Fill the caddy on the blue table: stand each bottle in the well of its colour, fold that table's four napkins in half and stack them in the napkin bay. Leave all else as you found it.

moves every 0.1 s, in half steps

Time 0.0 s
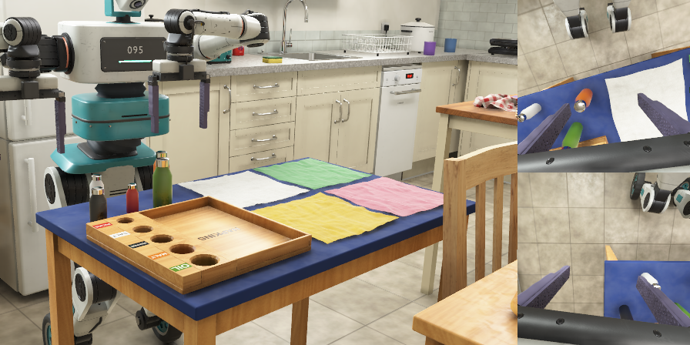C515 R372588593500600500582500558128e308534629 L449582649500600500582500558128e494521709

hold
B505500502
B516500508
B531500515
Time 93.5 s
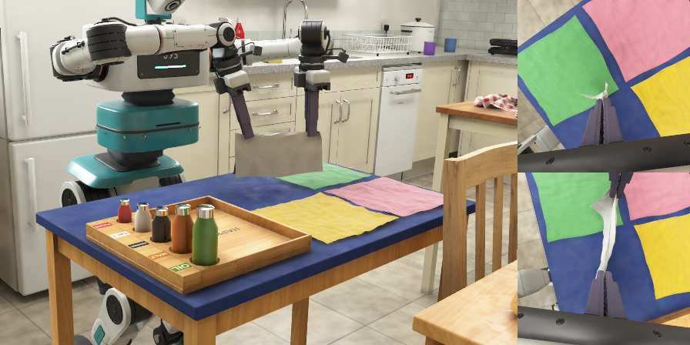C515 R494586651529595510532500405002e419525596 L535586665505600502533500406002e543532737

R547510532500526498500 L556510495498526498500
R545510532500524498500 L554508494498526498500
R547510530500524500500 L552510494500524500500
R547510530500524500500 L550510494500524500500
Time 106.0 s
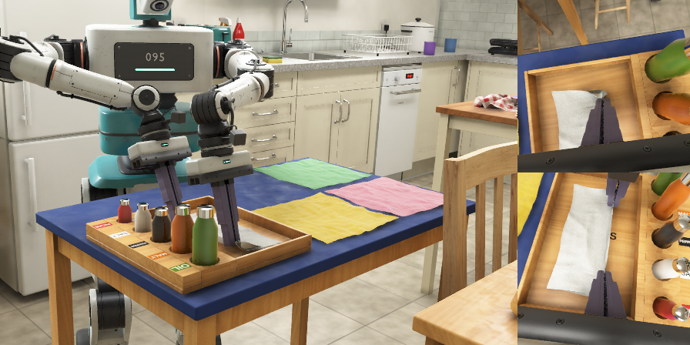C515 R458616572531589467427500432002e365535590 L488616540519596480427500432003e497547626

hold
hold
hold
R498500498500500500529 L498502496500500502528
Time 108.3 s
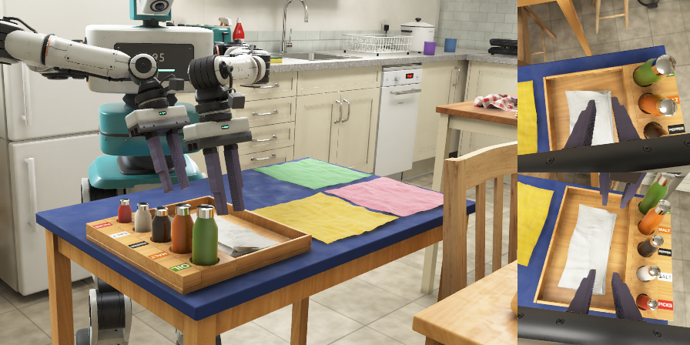C515 R457598571531589467427500432031e362526591 L487599539519596480427500431031e494538625

hold
R500500500
B500500501
B500500510
B500500525
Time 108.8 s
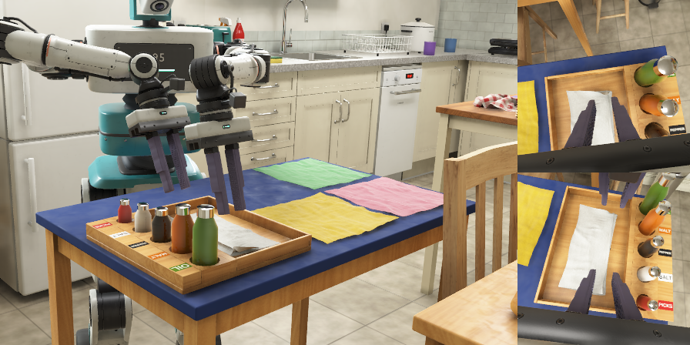C515 R458598571531589468428500431031e363526591 L488599540520596480428500431031e495538626

B500500542
R502500502 L504500502 B500500555
R502500502 B500500563
L502500502 B500500564
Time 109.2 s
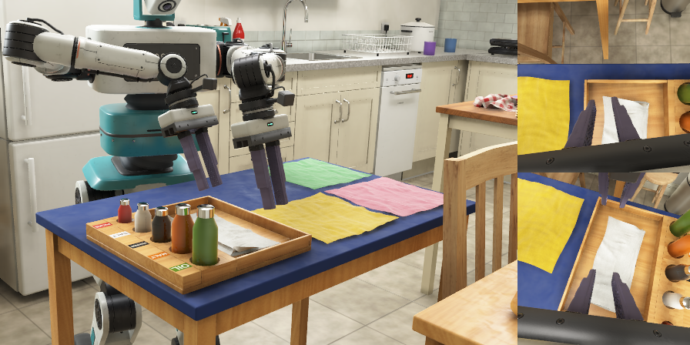C515 R478599579536589473440500420031e381526583 L513599552523596483440500420031e505538638

B500500558
B500500548
B500500533
L498500498 B500500515
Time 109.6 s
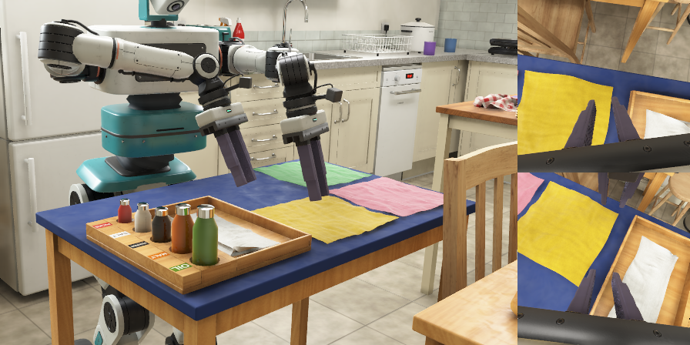C515 R495599589539589478452500412031e398526578 L533599568525596487452500412031e514538652

R498500498 L496500496
hold
hold
hold
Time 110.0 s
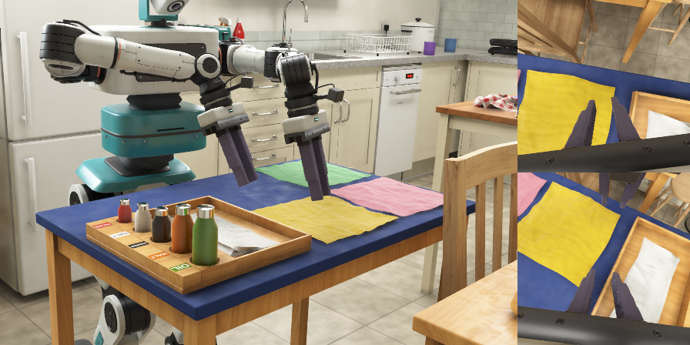C515 R495598589540589478452500412031e398526578 L533599568525596487453500412031e513538652

hold
hold
R520500518500506500496 L513500511500508502497
R539502539500514498500 L528502522502514502500
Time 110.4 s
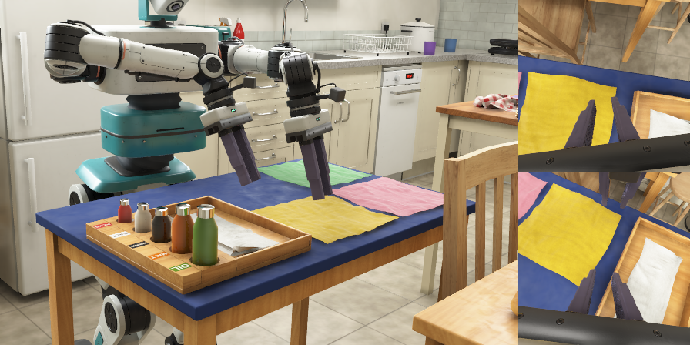C515 R498599591539589477450500414031e401526579 L535599569524596486449500414031e515539653

R550504552498518498500 L541504531502518504500
R553504554498518498500 L539506531502518504500
R557506556500518498500 L539508531502518504500
R557508558500518498500 L539510531502520504500
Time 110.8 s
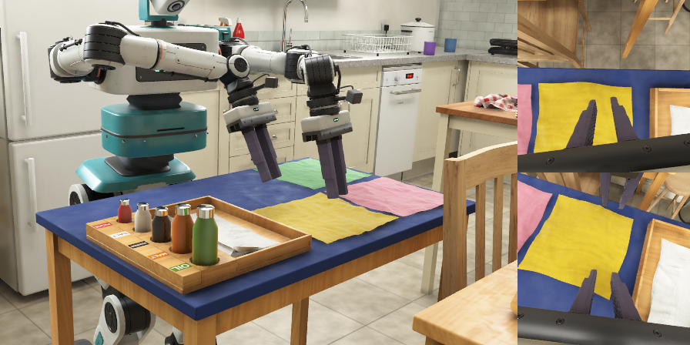C515 R510600603536589471438500422027e418526586 L544601576520597485438500422028e526540660

R555512554498518498500 L537512531502518504500
R550514550498518498500 L535514531502516504500
R544518543498514498500 L530518526502516504500
R537520535498512498500e544506545 L526520522502512502500
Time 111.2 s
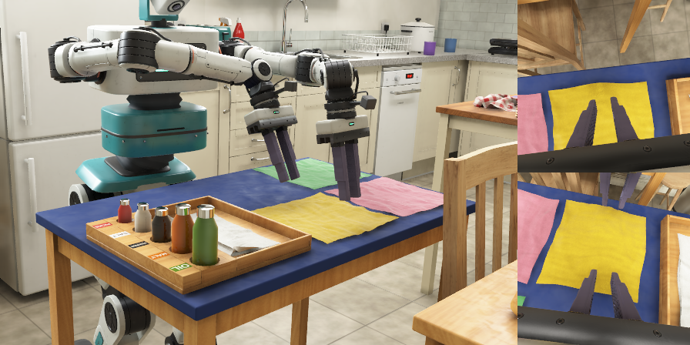C515 R520604614533588466429499430027e433529598 L551604582515598484428500430028e534542667

R530520526500510498500e535508537 L517522517502508500500
R522520518500506498500 L513524513502506500500
R511526511 L506526505
R504528506500502498500 L504528502500502500500
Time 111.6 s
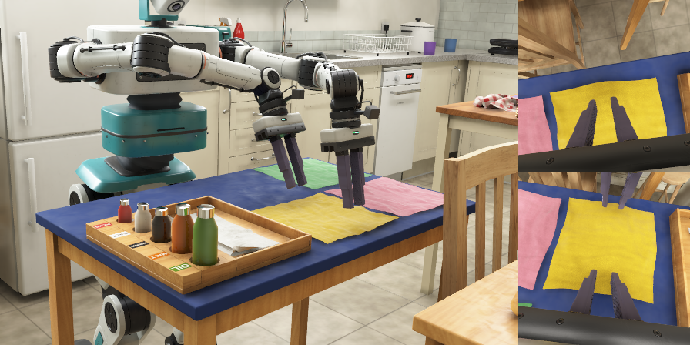C515 R524609617532588464426500433027e440532604 L554609584514598484426500433028e536545670

R502532502 L502532500
R500538498 L500538502
R500538498 L500538500
R500532500 L500534500e498510496
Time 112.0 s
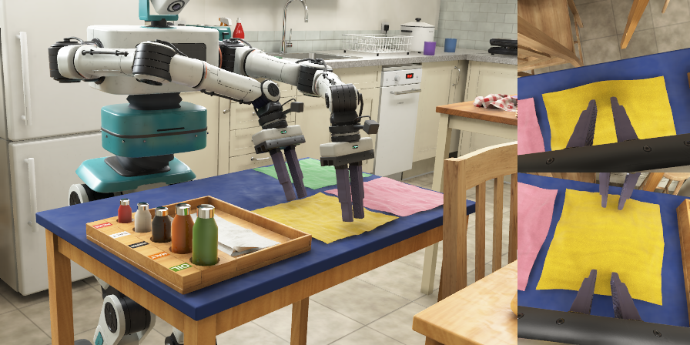C515 R525616617532587464425500434027e440536605 L554618585514598485425500433028e536549670

R500520502 L500518500
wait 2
L500500500
hold
R500502500 L500502500
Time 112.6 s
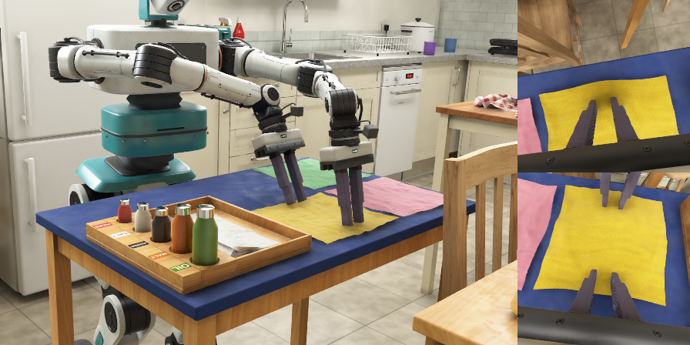C515 R525618617532587464425500433027e441537605 L554619585514598484425500433028e536549670

R500506500 L500504500
R500508500 L500504500
R500508500
R500508500 L500502500
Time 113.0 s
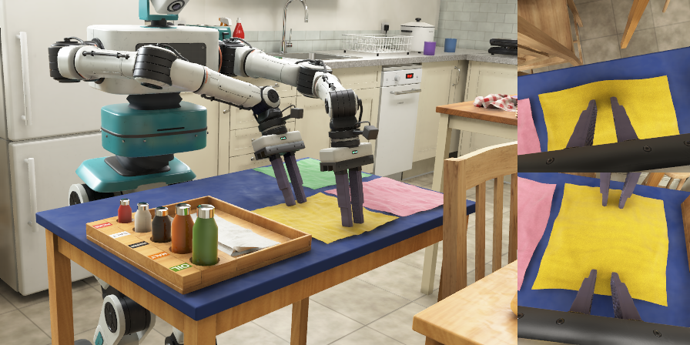C515 R525619617533587464425500434027e441538605 L554619585514598484425500433028e535550670

R500508500 L500504500
L500506500
hold
L500504500
L500504500
hold
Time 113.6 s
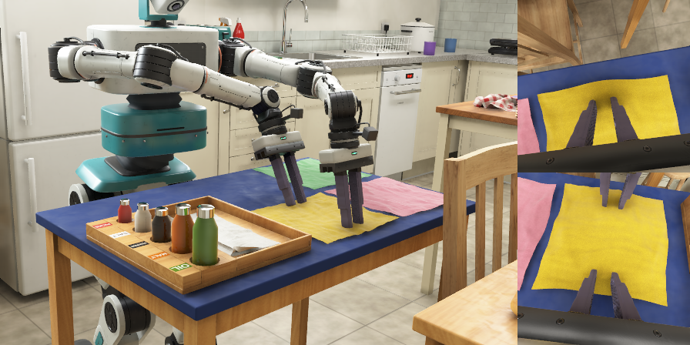C515 R525619617533587463425500434027e441538605 L554620585514598484425500433027e535550670

hold
R500508500500500500493 L500504500500500502493
L500506500
L500506500500500500493
hold
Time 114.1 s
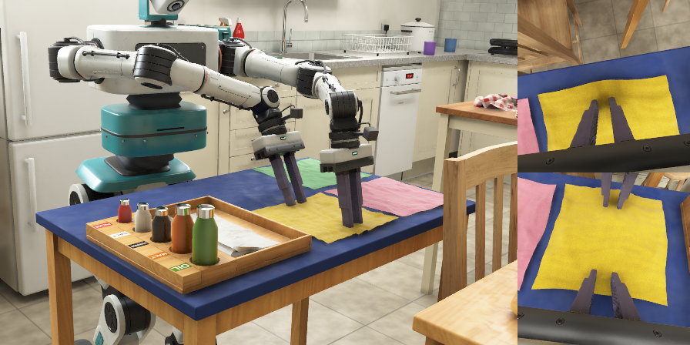C515 R525619617533587463425500434027e441538605 L554620585514598484425500433021e536550670

L500508500
R500508500502500502500
R500508500502500502494 L500508500502500502494
hold
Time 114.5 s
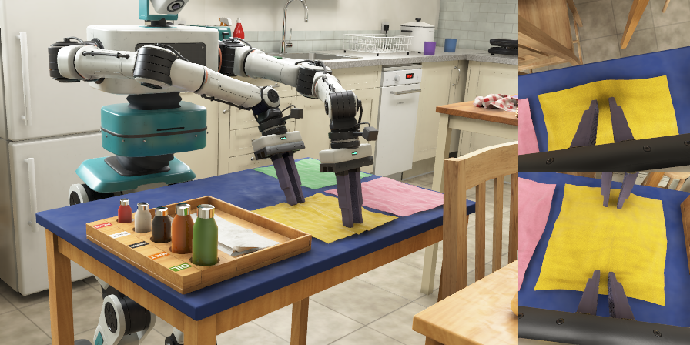C515 R525619617532587463425500434016e441538605 L554620585514598484425500433021e535550670

R500510500 L500508500500500500500
hold
R500508500
L502508500
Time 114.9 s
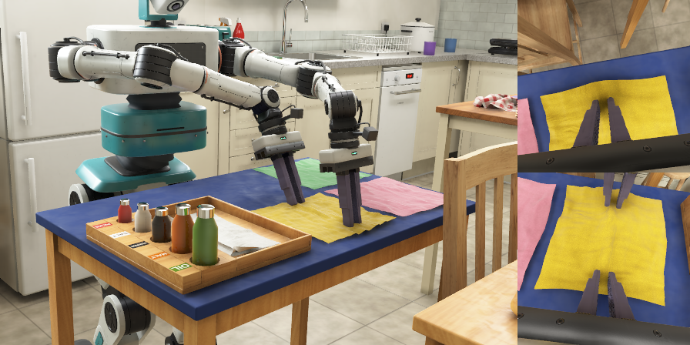C515 R525619617532587463425500434016e441538605 L554620585514598484425500433016e535550670

R500508500500500500492 L502508500500500500492
R500508500500500500492 L502508500500500500492
R500508500502498502492
hold
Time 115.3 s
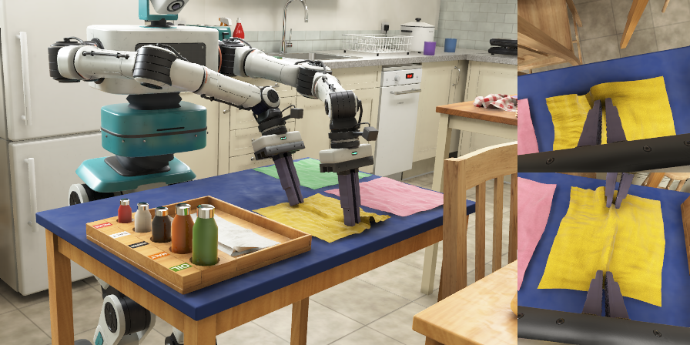C515 R525619617533587463426500433006e441538605 L554620585514598484425500433008e535550670

R498510502502500500495
hold
R498508502
hold
R498510502
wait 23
L502510500
hold
L502508500
hold
hold
hold
hold
hold
hold
hold
hold
hold
hold
hold
L502510500
hold
L502508500
hold
hold
hold
L502502500
hold
hold
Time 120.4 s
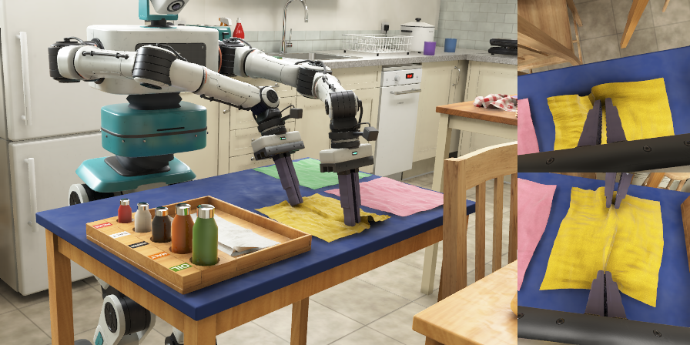C515 R525619617533587464425501433002e441538605 L554620585514598484425500433008e535550670

L500502498
L500502500
hold
hold
hold
L502502500500500500497
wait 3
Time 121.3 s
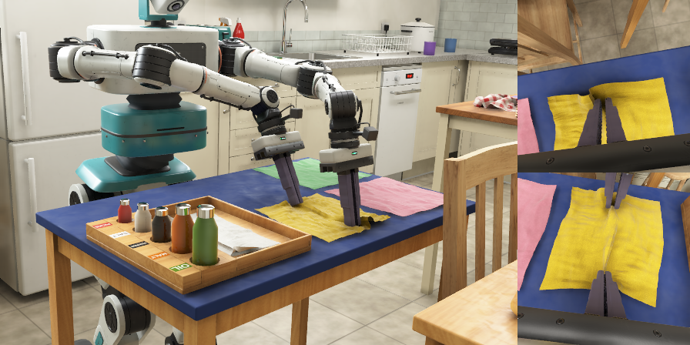C515 R525619617533587464425501433002e441538605 L554620585514598484425500433008e536550670

hold
hold
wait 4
R498504502500500504500 L500498498
R498496502 L500494498
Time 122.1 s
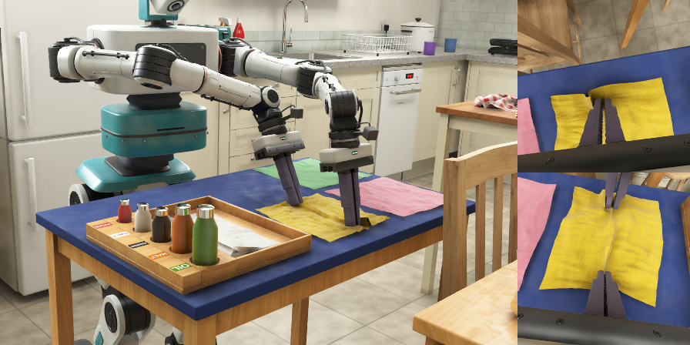C515 R525619617532587463425500433002e441538605 L554620585514598484425500433006e536550670

R500488502 L500486498
R500480500 L500480500
R500476498 L500478500
R500476500 L500478500502500500490
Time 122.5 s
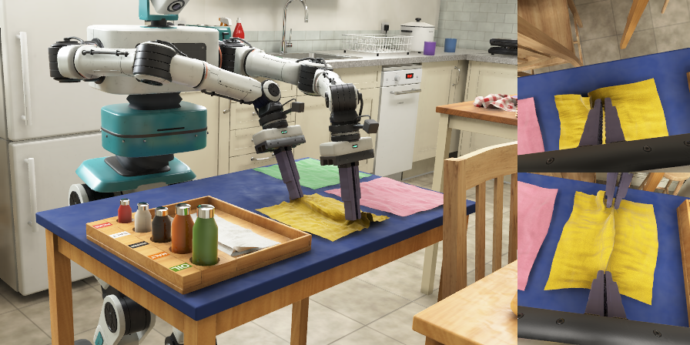C515 R525615617532588464425500433002e441536605 L554616585514598484425500433006e536548670

R500480500 L500480500
R500486500 L500484500
R500492500 L500492500
hold
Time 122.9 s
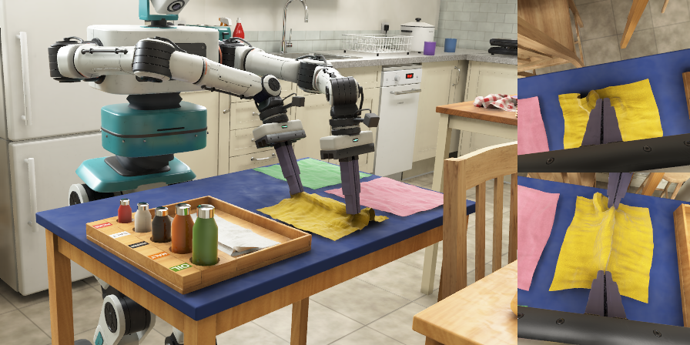C515 R525612617532588464425500433002e440534605 L553613585514598485425501433001e536547670

hold
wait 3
R500490500 L500492500498500500500
R500482500 L500482500
R500476500 L500476500
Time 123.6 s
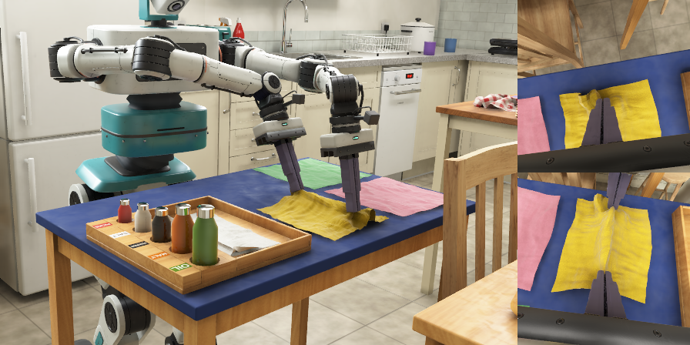C515 R525610617532588464425500433002e440533605 L554611585514598484425500433001e536546670

R500476500 L500476498
R500474500 L500474500
R500472500 L500472500
R498470500 L500470500
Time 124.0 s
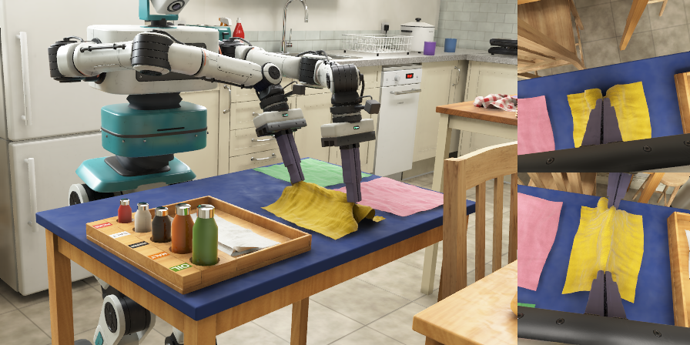C515 R525604617532588464425500433002e439530604 L554605585514598484425500433001e536543670

R500472500 L500472500
R500472500 L500472500
R500472500 L500472500
R500472500 L500474500
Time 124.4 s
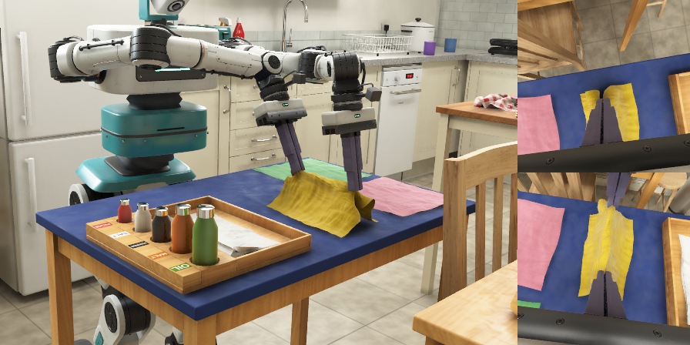C515 R524598617532588464426499433002e439527604 L554599585514598484425500433001e536540670

R500474502 L500476500
R498476504500498500500 L500476504500496500500
R495478506500494500500 L501476510500494500500
R493478511500492500500 L504478520498492498500
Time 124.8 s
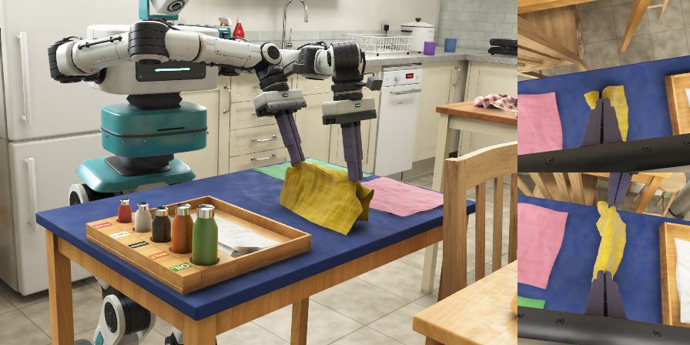C515 R524593618533587464427500432002e438524604 L554593586514598485427500432001e536538670

R489480515500488500500 L504480530498488498500e525486534
R488482519500486500500 L503482538498486498500
R486484523500482500500 L503482540498484498500
R484484523500482500500 L504484544498482498500
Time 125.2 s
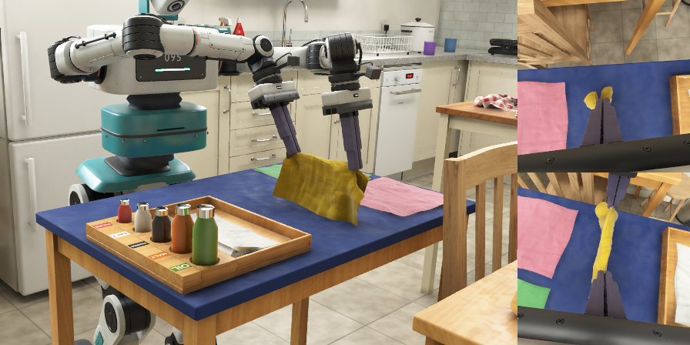C515 R522588622537587468435500424002e435522602 L554589593518597484434500424001e542536678

R484486523502482500500 L504486546498480496500
R486488523502480502500 L502488546498480496500
R488490523500482502500 L502490544500482498500
R488492521500484500500 L501492540500484498500
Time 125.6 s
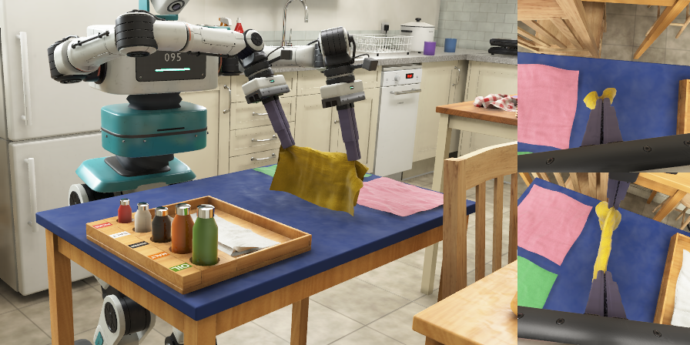C515 R518585627541587474446500416002e432520599 L555586603522596485446500416001e547535687

R489494517500486500500 L501494534500486498500
R493496509 L502496522500492498500
hold
hold
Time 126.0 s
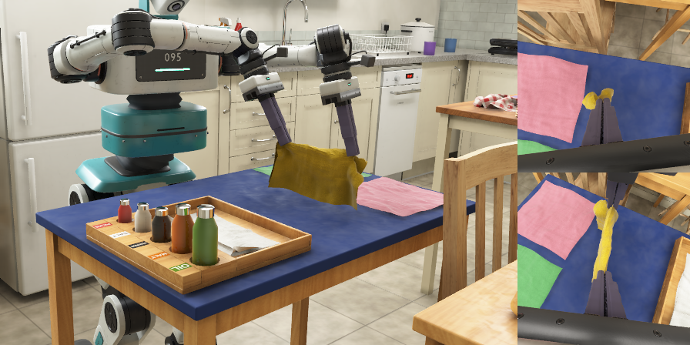C515 R517585629542587476451500413002e430520598 L555585608525596486452500412001e549535691

R500500500500498500500
hold
hold
hold
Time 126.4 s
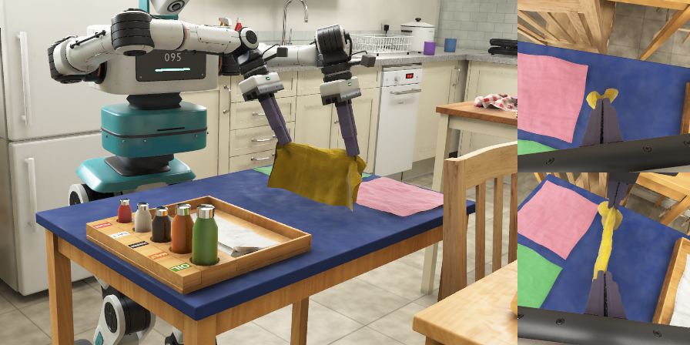C515 R517585629543587476452500412002e430520598 L555585608524596486452500412001e549535691

hold
hold
hold
hold
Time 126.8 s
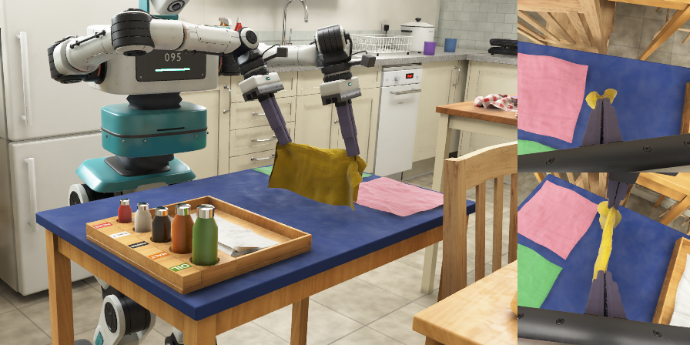C515 R517585629543587476452500412002e430520598 L555585608524596486452500413001e549535691

hold
hold
hold
hold
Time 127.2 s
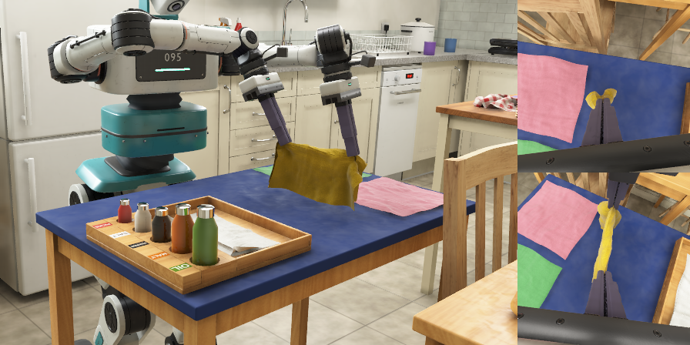C515 R517585629543587476452500412002e430520598 L555585608524596486452500413001e549535691

hold
hold
hold
hold
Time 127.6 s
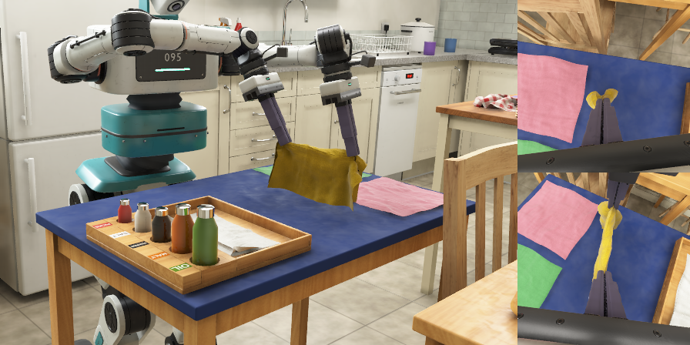C515 R517585629543587476452500412002e430520598 L555585608524596486452500413001e549535691

hold
B500500497
B500500486
B500500470
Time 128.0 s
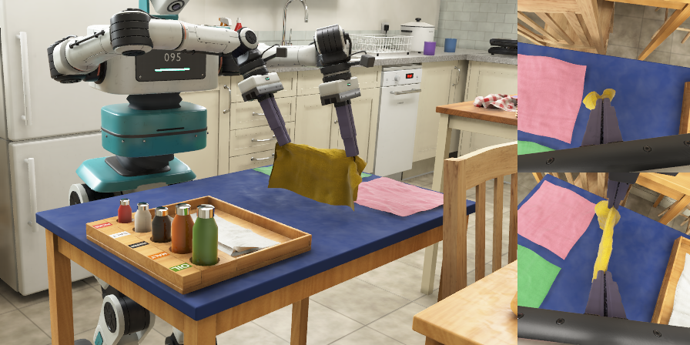C515 R516585628542587476451500413002e429520598 L554585606524596486450500413001e549535689

R498500498 L498500496 B500500454
R498500496 B500500442
L498500498 B500500437
B500500439
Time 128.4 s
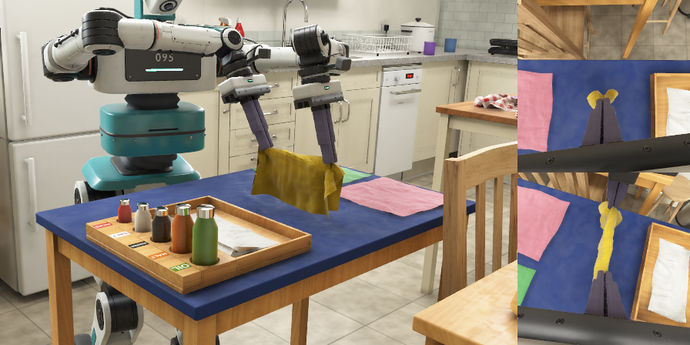C515 R503585613538587469437500422002e412520597 L537585585522596482437500423001e545535667

R500500502500502500500 B500500446
B500500458
B500500474
hold
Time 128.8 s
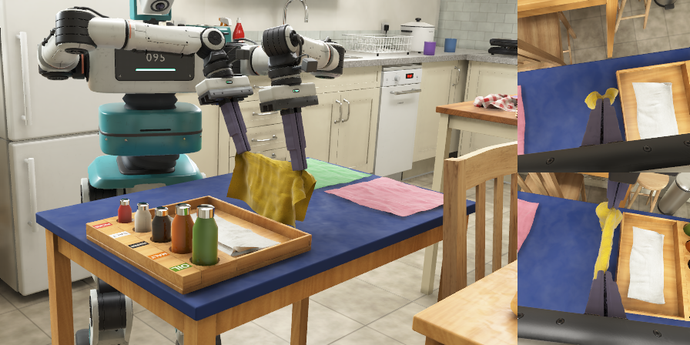C515 R491585603533587464427500432002e399520600 L521585571519596480427500432001e540535651

R502500502 L504500502
hold
hold
hold
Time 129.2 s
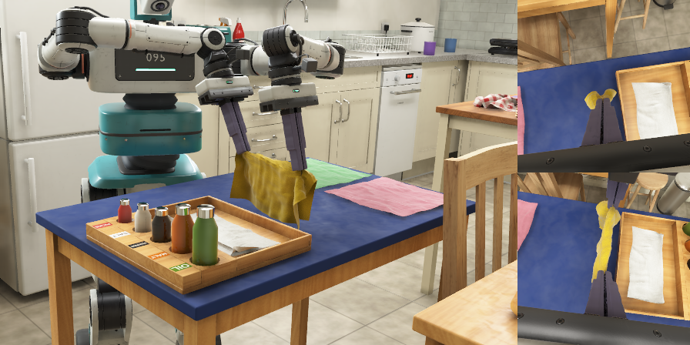C515 R492585603533587464427500432002e400520600 L521585571519596479427500432001e541535652

R500500500
hold
hold
hold
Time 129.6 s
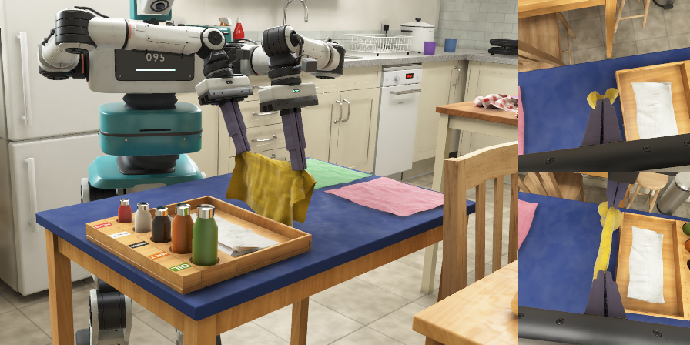C515 R492585603533587464427500432002e399520600 L521585571519596479427500432001e541535652

hold
hold
hold
hold
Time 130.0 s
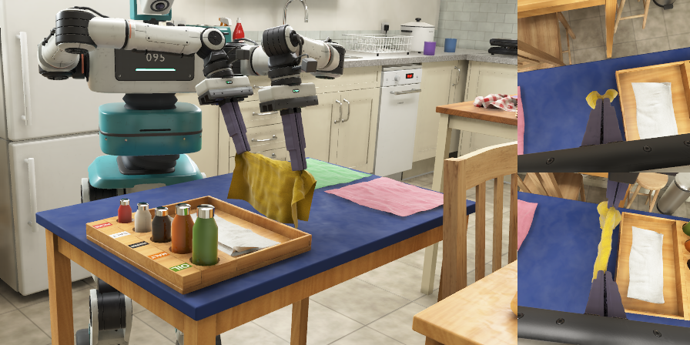C515 R492585603533587464427500432002e399520600 L521585571519596479427500432001e541535651

hold
hold
hold
hold
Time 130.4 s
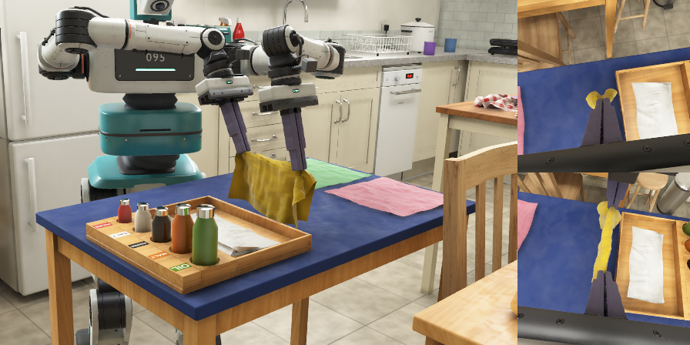C515 R492585603533587464427500432002e399520600 L521585571519596479427500432001e541535651

hold
hold
hold
hold
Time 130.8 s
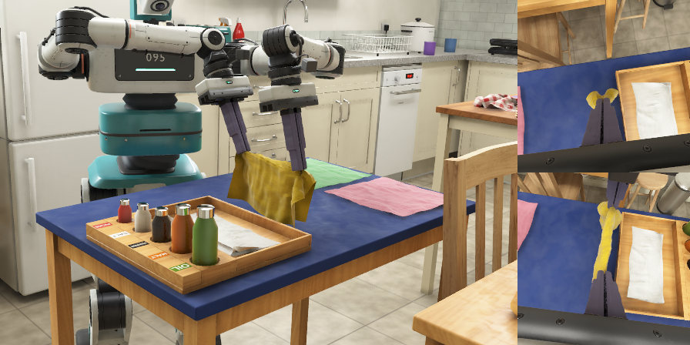C515 R492585603533587464427500432002e399520600 L521585571519596479427500432001e541535651

hold
hold
hold
hold
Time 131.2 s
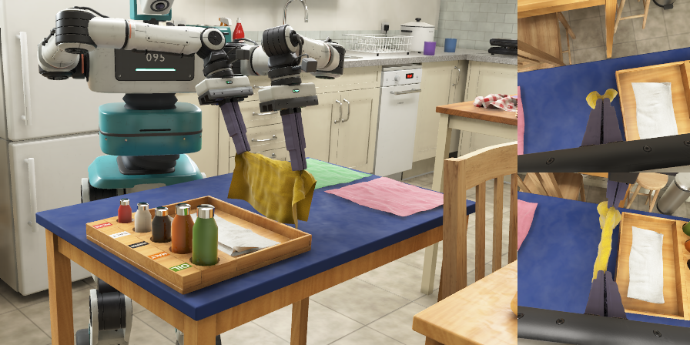C515 R492585603533587464427500432002e399520600 L521585571519596479427500432001e541535651

hold
hold
hold
hold
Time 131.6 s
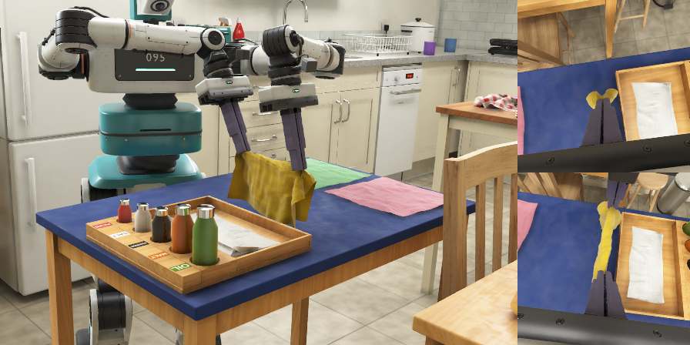C515 R492585603533587464427500432002e399520600 L521585571519596479427500432001e541535651

R512500497 L514500497
R526500494 L528500494
R531502491 L533500491
R531500489 L531500489
